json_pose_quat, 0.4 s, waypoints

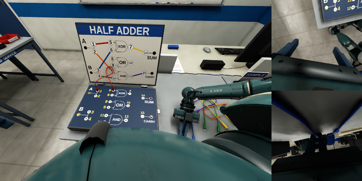R 174 -292 15, -68 43 -60, -53 -85 0, 11. L 348 321 274, 1 -1 -100, -74 -68 0, 110. Base. Head -17 50. Camera 102 -23 534, 61 -19 -76, -30 -95 0
{"right": {"position": [0.174, -0.292, 0.015], "rotation": [0.124, -0.859, 0.246, 0.432], "gripper": 0.011}, "left": {"position": [0.348, 0.321, 0.274], "rotation": [0.003, 0.916, -0.402, 0.005], "gripper": 0.110}, "base": [0.000, 0.000, 0.000], "head": [-0.304, 0.872]}

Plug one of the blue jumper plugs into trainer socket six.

{"right": {"position": [0.174, -0.292, 0.035], "rotation": [0.129, -0.862, 0.247, 0.424], "gripper": 0.001}, "left": {"position": [0.349, 0.321, 0.274]}, "head": [-0.302, 0.871]}
